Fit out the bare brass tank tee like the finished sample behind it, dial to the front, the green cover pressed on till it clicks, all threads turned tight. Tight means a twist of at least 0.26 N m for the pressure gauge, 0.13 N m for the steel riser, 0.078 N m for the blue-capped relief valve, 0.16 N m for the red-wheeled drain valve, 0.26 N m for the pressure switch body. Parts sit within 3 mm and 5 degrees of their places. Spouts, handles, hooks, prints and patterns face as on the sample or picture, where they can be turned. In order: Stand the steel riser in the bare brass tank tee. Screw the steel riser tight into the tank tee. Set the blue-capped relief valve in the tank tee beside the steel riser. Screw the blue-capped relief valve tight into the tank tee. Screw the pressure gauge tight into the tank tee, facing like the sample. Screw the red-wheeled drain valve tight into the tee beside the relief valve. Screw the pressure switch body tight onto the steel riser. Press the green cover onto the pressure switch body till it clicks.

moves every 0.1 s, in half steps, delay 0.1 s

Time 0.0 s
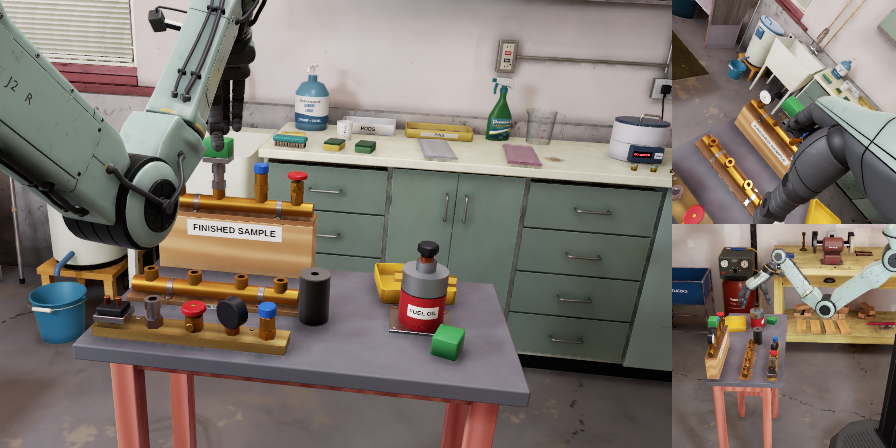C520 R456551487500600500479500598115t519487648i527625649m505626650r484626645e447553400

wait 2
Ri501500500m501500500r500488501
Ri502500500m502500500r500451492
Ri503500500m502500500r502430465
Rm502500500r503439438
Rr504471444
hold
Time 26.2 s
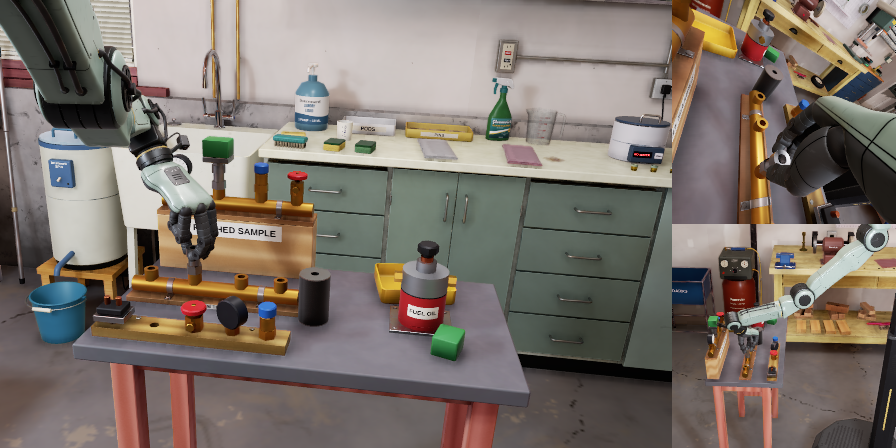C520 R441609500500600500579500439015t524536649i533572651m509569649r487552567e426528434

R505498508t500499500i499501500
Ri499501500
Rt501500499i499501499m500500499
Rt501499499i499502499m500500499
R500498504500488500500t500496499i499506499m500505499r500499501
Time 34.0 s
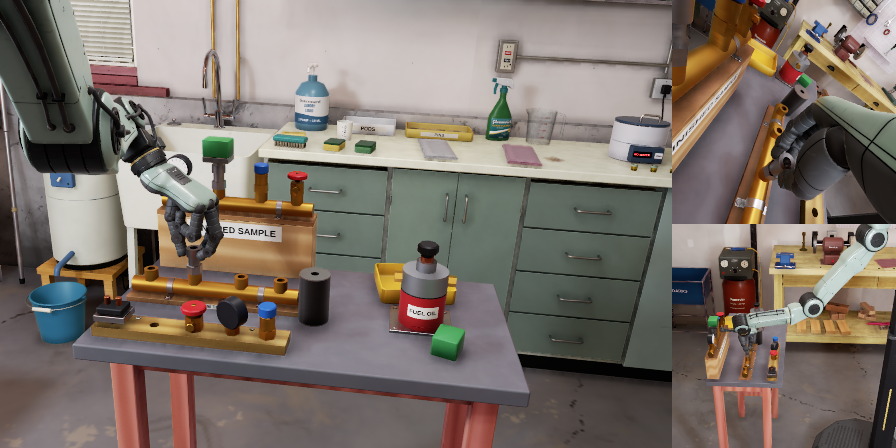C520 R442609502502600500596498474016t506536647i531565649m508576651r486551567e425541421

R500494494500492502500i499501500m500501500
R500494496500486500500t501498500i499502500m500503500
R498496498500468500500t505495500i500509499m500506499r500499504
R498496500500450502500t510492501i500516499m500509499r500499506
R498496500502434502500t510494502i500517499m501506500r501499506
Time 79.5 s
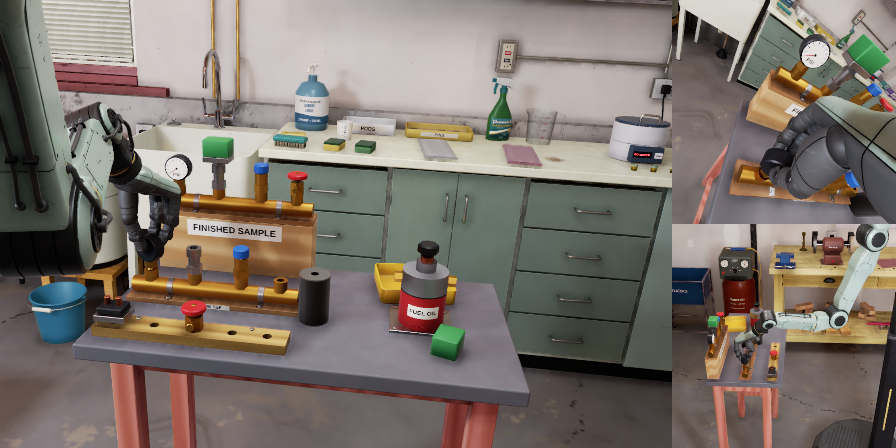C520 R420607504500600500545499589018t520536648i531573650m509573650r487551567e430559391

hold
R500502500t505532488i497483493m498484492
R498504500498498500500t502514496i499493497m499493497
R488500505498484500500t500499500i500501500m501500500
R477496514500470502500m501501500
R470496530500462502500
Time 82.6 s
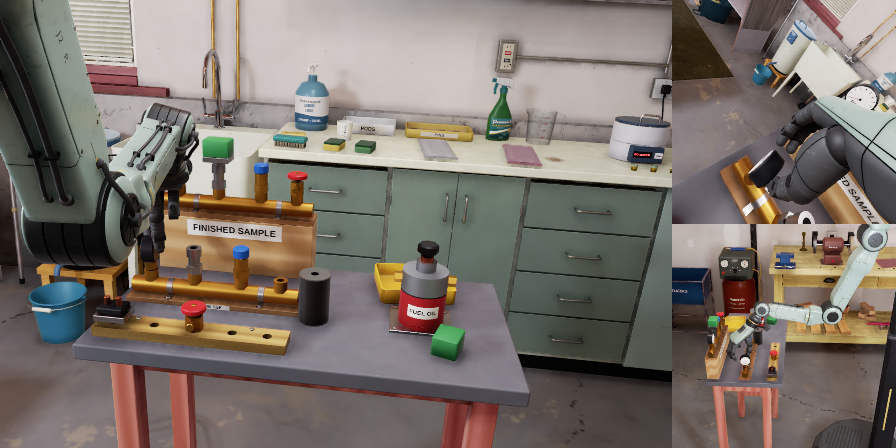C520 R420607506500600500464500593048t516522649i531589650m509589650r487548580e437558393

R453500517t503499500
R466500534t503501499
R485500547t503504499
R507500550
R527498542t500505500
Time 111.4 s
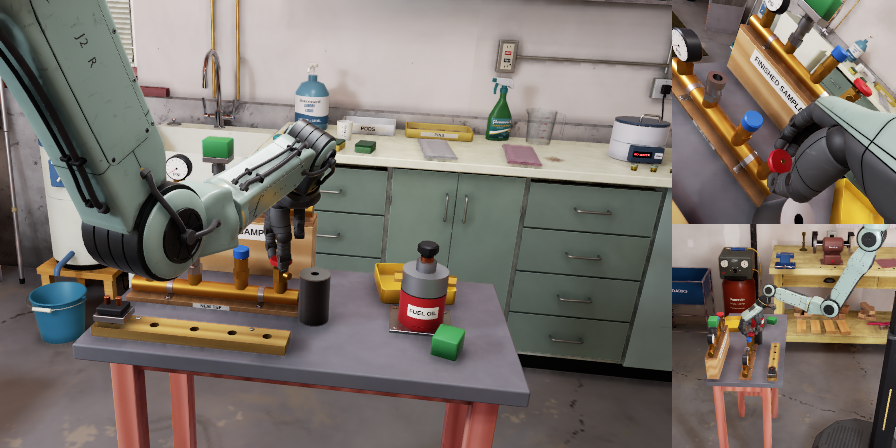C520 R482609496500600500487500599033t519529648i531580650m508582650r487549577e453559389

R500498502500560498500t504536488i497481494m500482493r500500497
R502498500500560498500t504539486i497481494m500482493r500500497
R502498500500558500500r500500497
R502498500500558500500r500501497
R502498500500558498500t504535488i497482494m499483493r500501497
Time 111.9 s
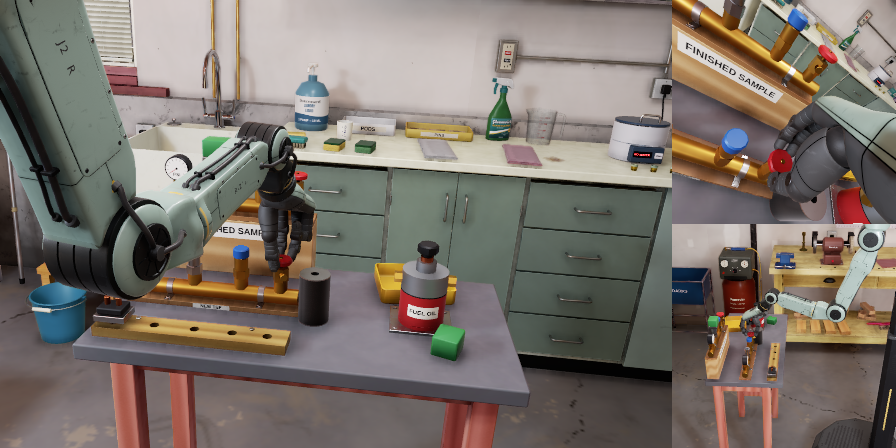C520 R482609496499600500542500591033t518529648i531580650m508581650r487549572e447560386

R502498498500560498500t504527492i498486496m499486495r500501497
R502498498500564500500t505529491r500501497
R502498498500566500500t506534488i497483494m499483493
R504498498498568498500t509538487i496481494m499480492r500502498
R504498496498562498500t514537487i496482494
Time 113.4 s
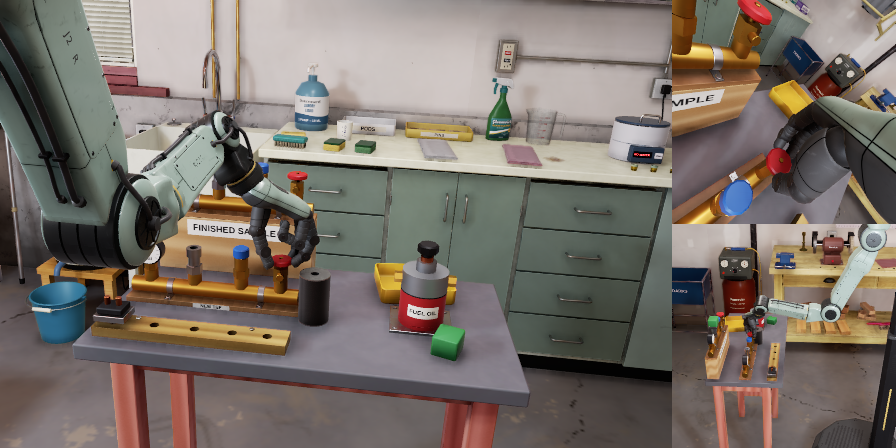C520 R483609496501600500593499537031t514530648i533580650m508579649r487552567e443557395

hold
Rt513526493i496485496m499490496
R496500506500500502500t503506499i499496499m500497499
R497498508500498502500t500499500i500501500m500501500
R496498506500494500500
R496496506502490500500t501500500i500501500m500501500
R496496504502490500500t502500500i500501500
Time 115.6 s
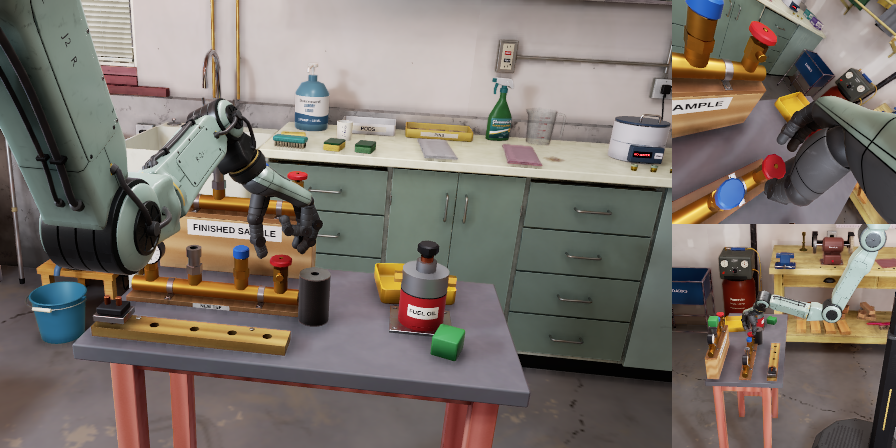C520 R482604497501600500585499552056t519519649i531594650m508594650r487548580e444558393

R500500498500458500500m500501500
R502500498500450500500
R500500500500448500500
R500500500502446500500
R500500500502448500500
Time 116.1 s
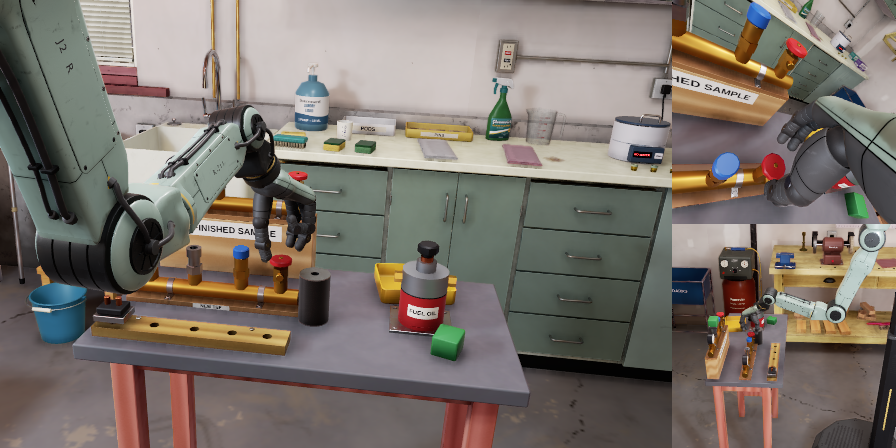C520 R482604497501600501553499585057t519518649i531594650m508594650r487548580e446560386

R502500498500454502500
R502500498500462502500
R500504500500472502500
R500506500498484502500
R500502500498494500500
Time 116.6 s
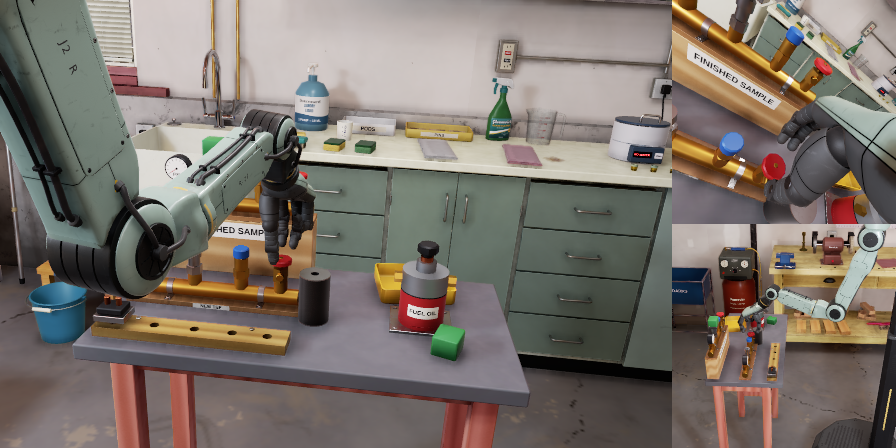C520 R482604496500600500524500597057t519518649i531594650m508594650r487548580e449560386

R500500500500498500500
hold
hold
R500504500t500503500i500497500m500498500
R500510500t500506500i500495500m500495500
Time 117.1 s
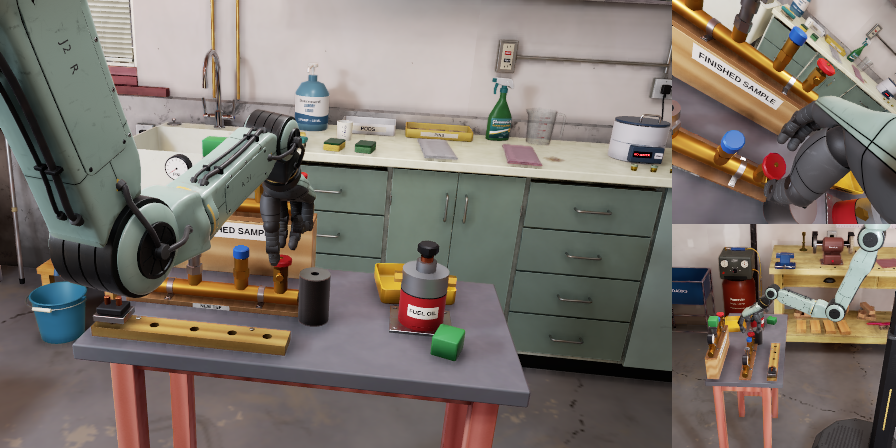C520 R482605496500600500523500597057t519518649i531594650m508594650r487548580e450560386

R500516500i500495500
R500518500t500505500i500494500m500495500
R500514500t500505500i500494500m500495500
R500510500t500505500i500494500m500495500
R498508500t500505500i500494500m500495501
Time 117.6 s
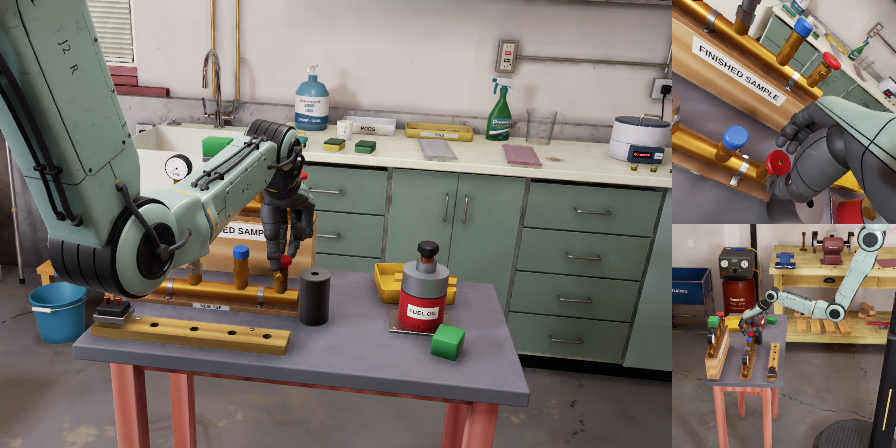C520 R483609496500600500523500597041t519526649i531585650m508586650r487548580e450560386

R498506500t500500499i500494500m500496501
Ri500494500m500495500
R500502500500502500500t501503499i500499499m500499499
Rt502519497i499493498m500493497r500500498
R500500498500500500500t503534491i498487496m499487495r500500496
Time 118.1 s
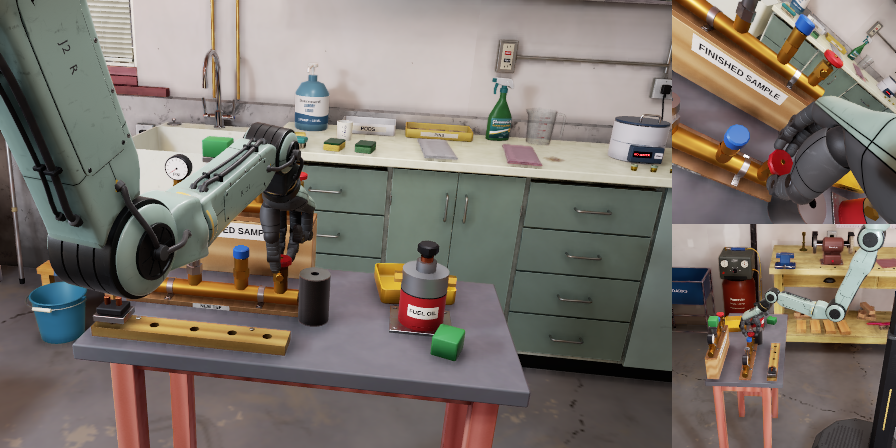C520 R482609496500600500523500597036t519527648i531581650m508582650r487548579e449560386

Rt505542485i497480494m499481493
R500500502500502500500r500500496
R502500502500508500500i497479493m499480492r500500497
R502500502500518500500r500500497
R502500502500534500500r500501497
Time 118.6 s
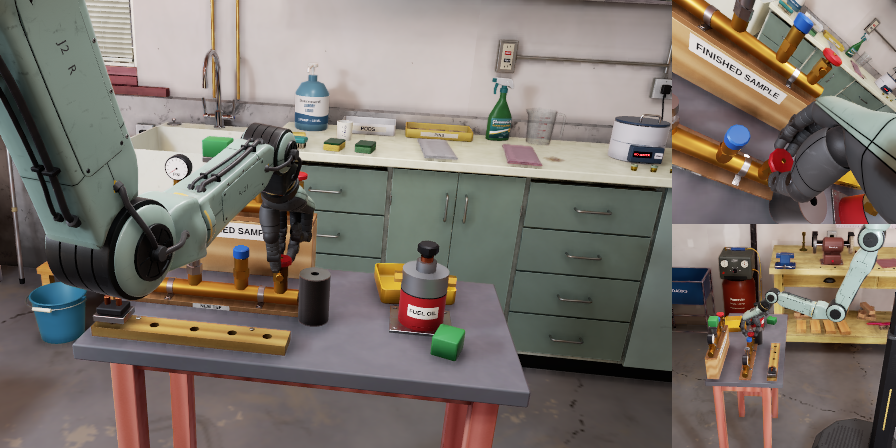C520 R482609496499600500529500596033t517529648i531580650m508582650r487548574e449560385

R502500502500548500500
R504500500500550498500t510540486r500501497
R506498500500550498500
R508498497498550500500t515540486i496483495r500501497
R510498495498546500500
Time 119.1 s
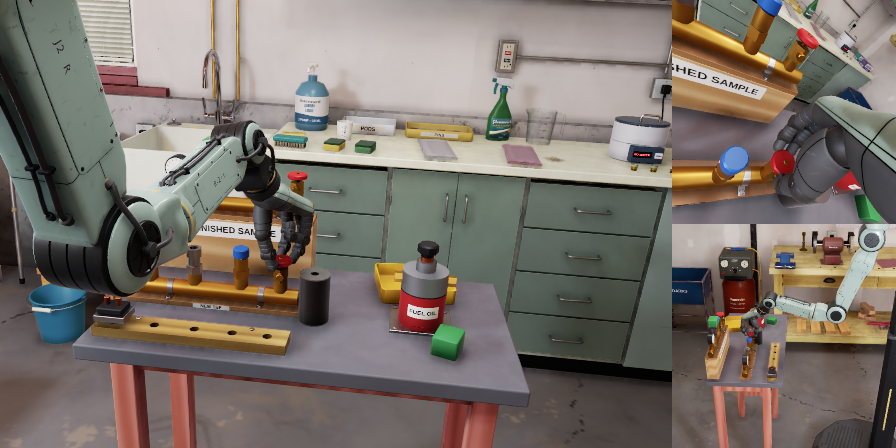C520 R481609497499600501566500575031t509530647i532576649m508584650r487550569e445560387

R510498493500532498500t520540486m499478491r500501498
R508498495
Rt520540485i496481493m499480492r500501499
hold
R502498498498502500500t521541485
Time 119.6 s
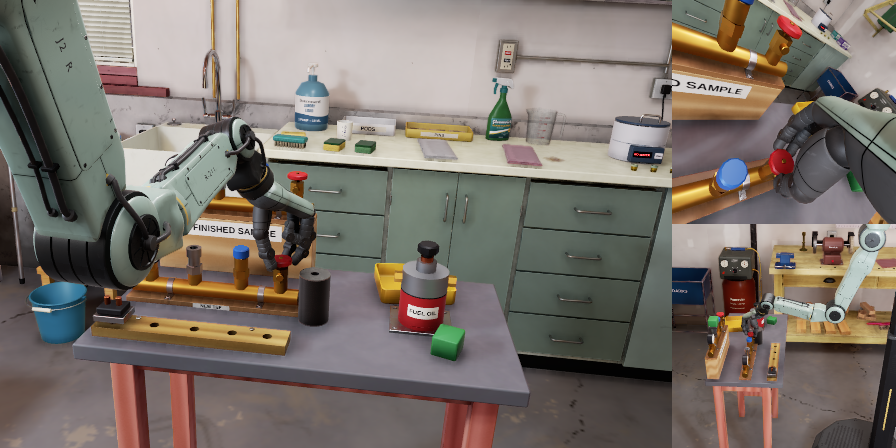C520 R482609497500600501575500566031t511530648i533578650m508582650r487551567e445560389

R502498498498494500500
R504500500500484500500
R502500500500470500500t521541485i495480493
R502500500500458500500
R500500502500450500500
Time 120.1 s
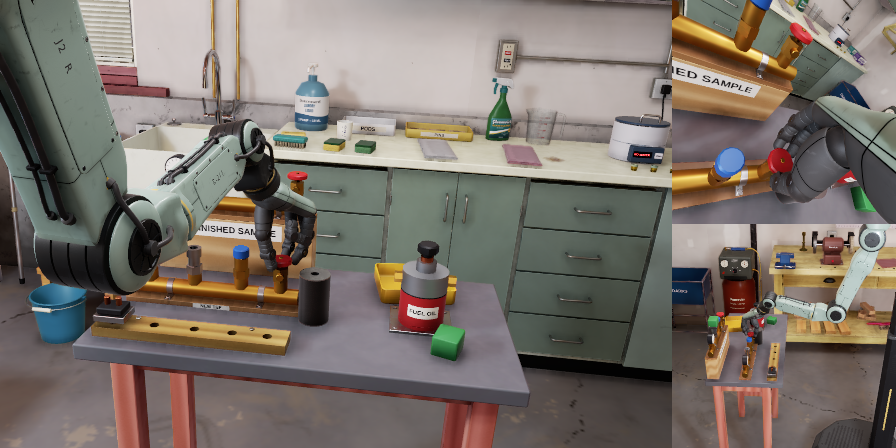C520 R483609496500600500557500582032t519529649i532581650m507580649r487551567e446560386

R498500502500446500500
R496500502502444500500t509541484i496476492m500485494
R494500502502444502500
R490500505500442502500t499540485m501489495
R490500503500440500500
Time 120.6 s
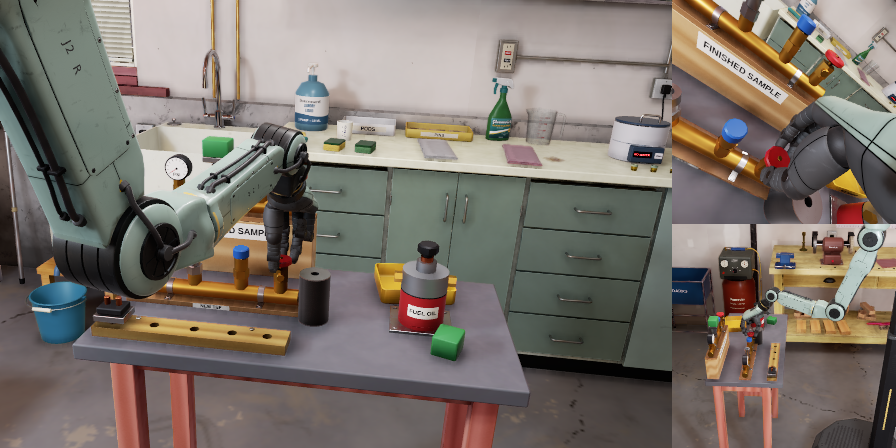C520 R484609496500600500507500600030t531530649i529583650m506576649r487551567e452559387

R490500503500438500500t496539485
R490500501500436502500
R490500501500442502500t497540485m501488494
R492500501500466502500
hold
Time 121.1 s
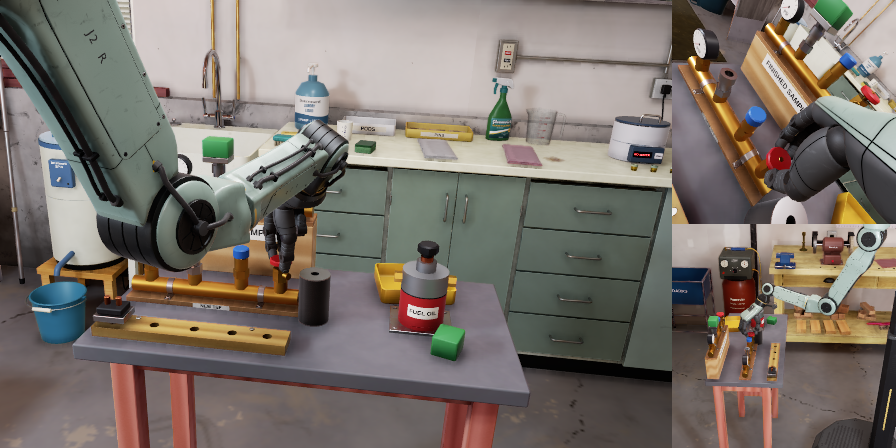C520 R483609496500600501459499591032t524530649i530582650m507579649r487551567e459555395

hold
R495500518t501535488i498478493m500486494
R498502536t501517496i499490498m500493498
R503500548500500500500t501502500i500502501m500502501
R504500558t500505499i500505501
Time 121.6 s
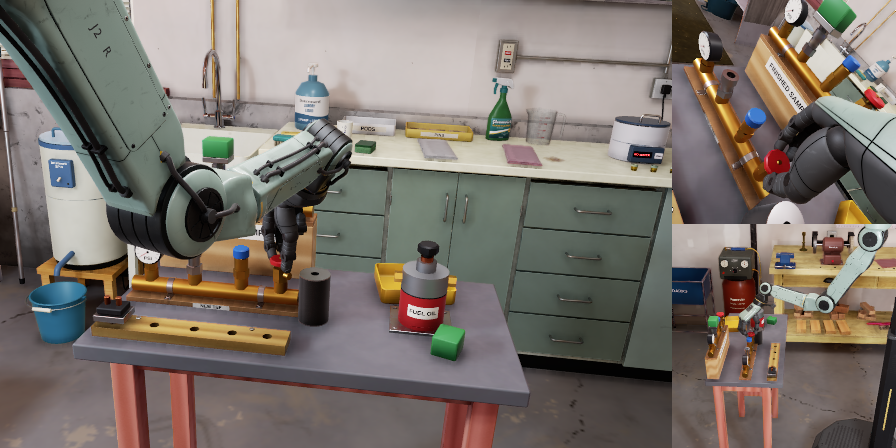C520 R484609500500600500458500591037t523519650i530576649m507574648r487551567e461552400

R486504561t500509499i500507501m500507502
R465504549t504512499i500504500m500504500
R447502518t509509499i500504500m500503500
R443500486t509499500i500506500m500506500r500499502
R461500463t506491500i500508499m500509500r500498506
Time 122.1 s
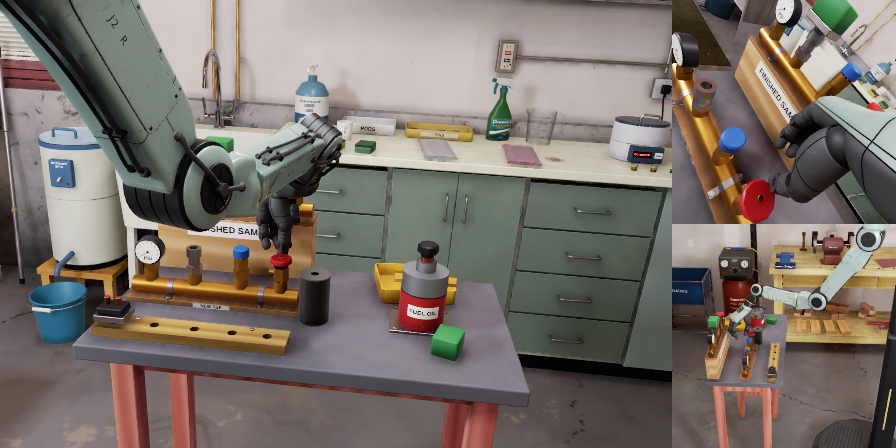C520 R476609509500600500458500591035t521530648i530586650m507583649r487551568e459551404

R489502451t502489501i500505500m501507501r500497508
R517504455t498489501i500501500m501504500r500498508
R536504465t494489501r500499506
R545502487t491491501r500500504
R547500511t489496500
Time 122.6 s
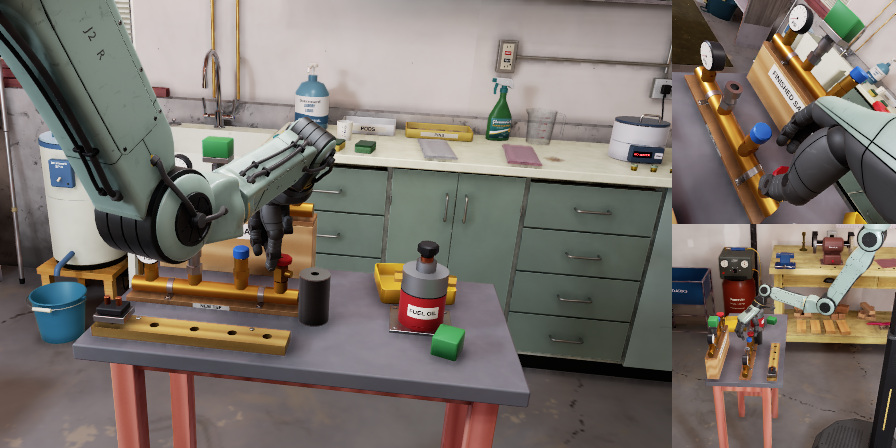C520 R481609499499600500459499591058t524513649i530590650m508590650r487548579e458555397

R534500530t490502500
R515500539t493507499r500500501
R497498536t496509499
R488498527t500510500
R489498513t503510500
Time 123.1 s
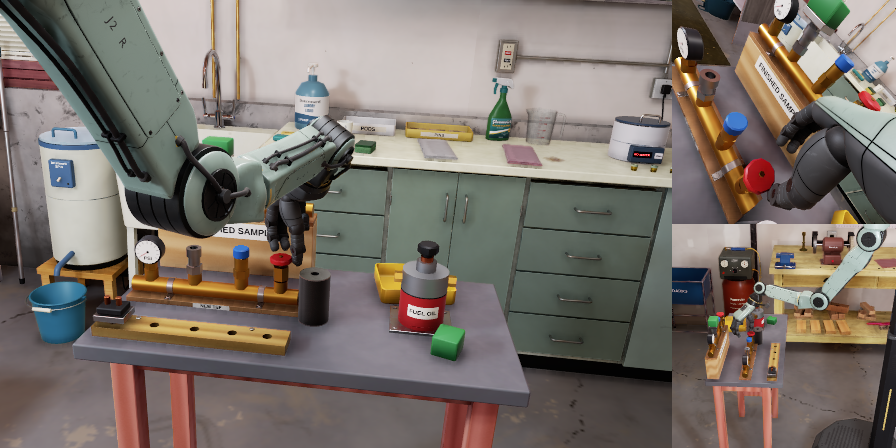C520 R483609507499600500458500591054t512517648i530590650m508590650r487548580e462550405

Rt506509500
R496502500t507507500
Rt508504500
R496502498t509502500
Rt509500501
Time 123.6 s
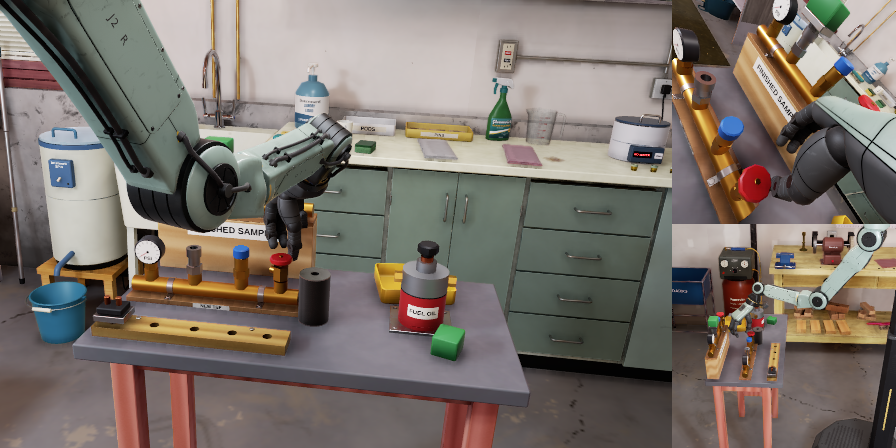C520 R483609508500600501458499591044t515527648i530590650m508590650r487548580e462549405

Rt509499501
Rt509498501
R492502497t510497501
R484502501t510496501
R476502506t511495501
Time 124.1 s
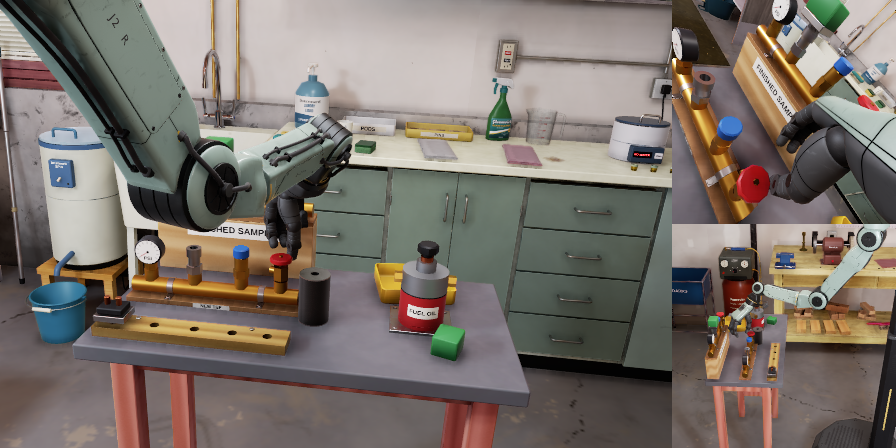C520 R483608509500600501458499591044t517527648i530590650m508590650r487548580e462549406

R462502501t511494501
R453502489t510493501
R460502469t509490501
R477502455t504489500
R495504458t499489500
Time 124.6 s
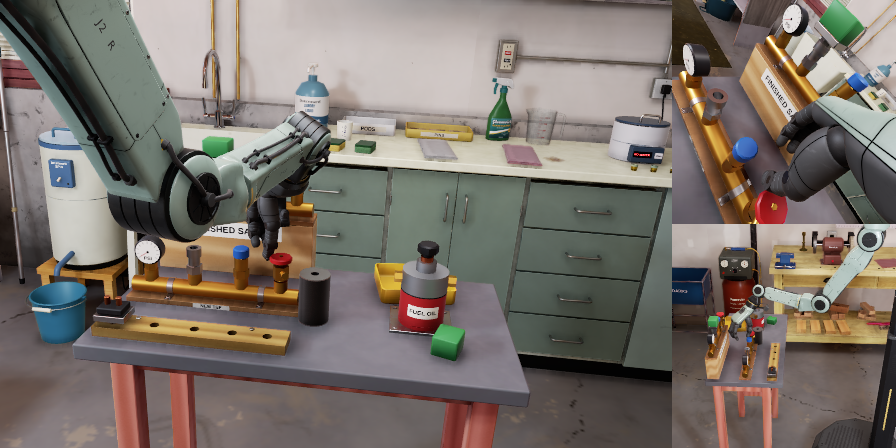C520 R473608505500600501458499591047t529524649i530590650m508590650r487548580e457553401

R506504470500502500500t497492500
R499502480500512500500t495496500
R489502485498524500500t494499500
R493500492498542500500t494504500
R508498499500558500500t495505500
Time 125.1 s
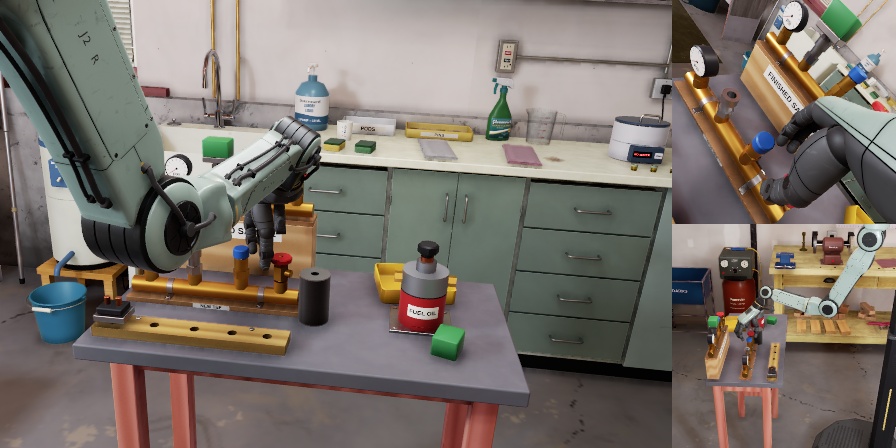C520 R473609500500600500476500597054t522517649i530590650m508590650r487548580e453557392

R516500501500564500500t497505500
R520502499500564500500
R520500499500562500500
R516500495500560498500
R516500493500560498500
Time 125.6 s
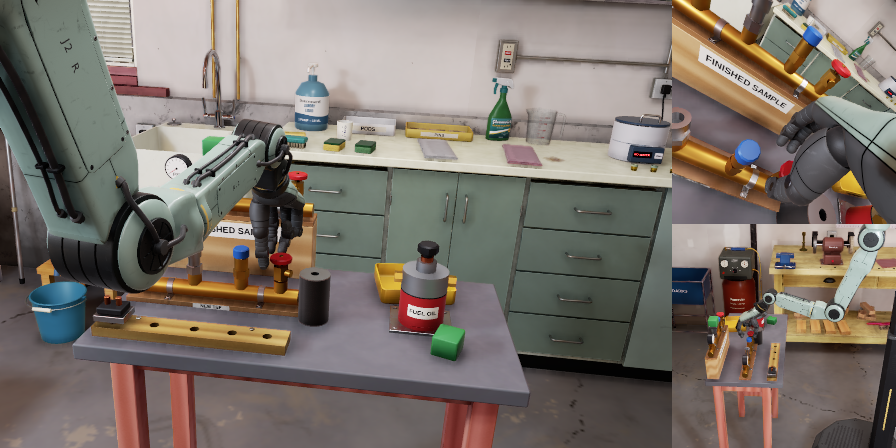C520 R478609499499600500535500594049t519522649i530590650m508590650r487548580e447560387

R515500491498562498500
R515500489498564498500
R515500489500564498500
R513500489500558498500
R508500493498532500500
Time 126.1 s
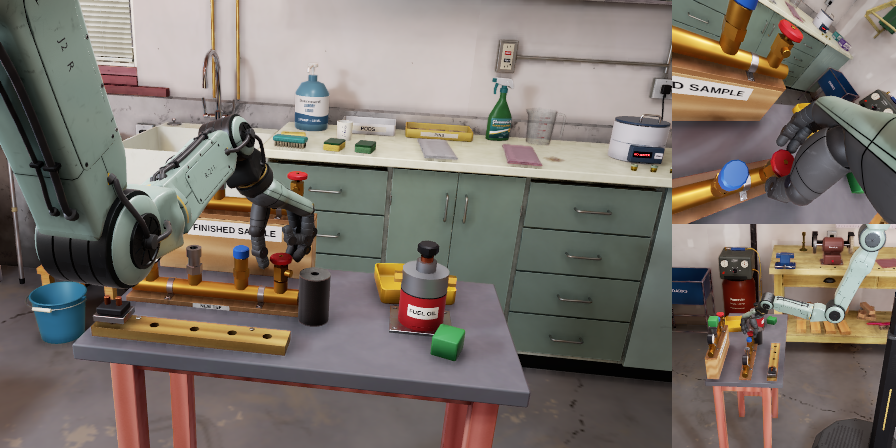C520 R482608497500600501581500559049t519522649i530590650m508590650r487548580e444559390

R502502498498510500500
hold
hold
R503498508500486500500
R505498516500472500500
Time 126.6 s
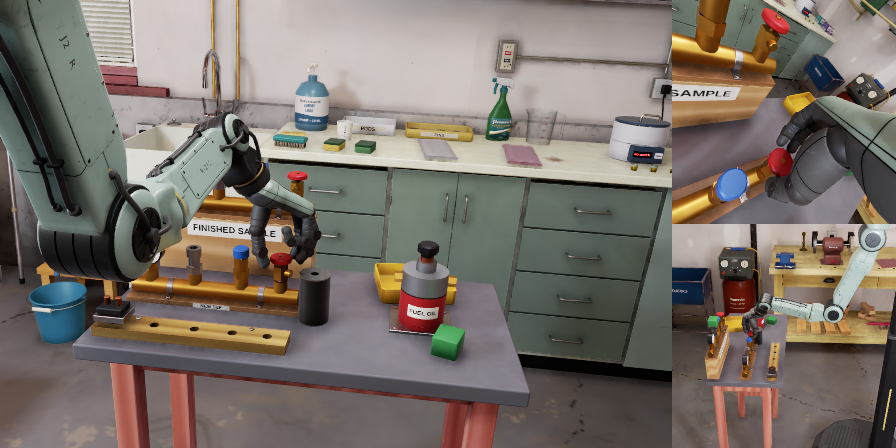C520 R483609497500600501581500559049t519522649i530590650m508590650r487548580e445559391

R507500518500468500500
R507500514500470500500
R508500505500482500500t500504500
R510500497t500507500
R514500493t499509499
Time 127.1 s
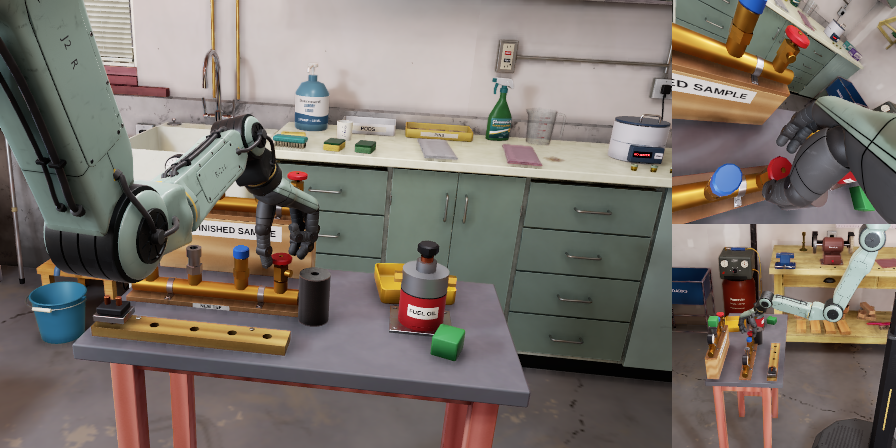C520 R484608499500600500567500574055t521516649i530590650m508590650r487548580e446559391

R517502491t498510499
R520502493t498511499
R516500495t498513499
R507500487t500514499
R498502478t501514499
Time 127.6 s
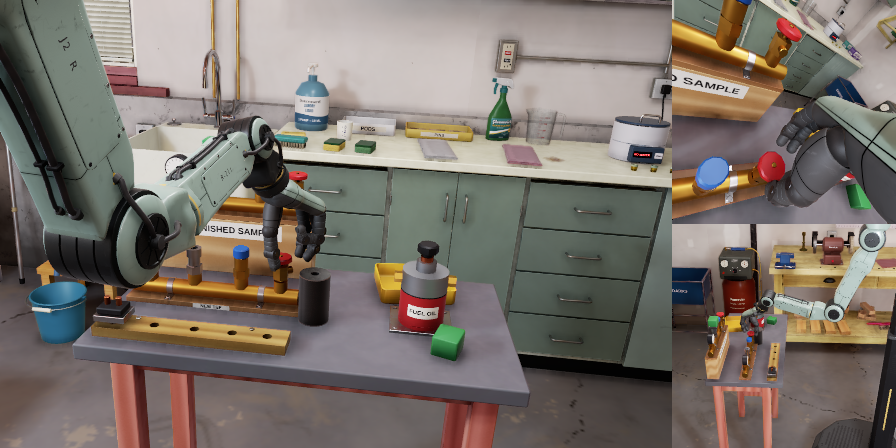C520 R487608496500600500567500574050t517521649i530590650m508590650r487548580e447560388

R487500487500506500500t502511499
R482500499500512500500
R481500509500514500500t502502499
R483500515500512500500t503500499
R491500513500508500500t503499500
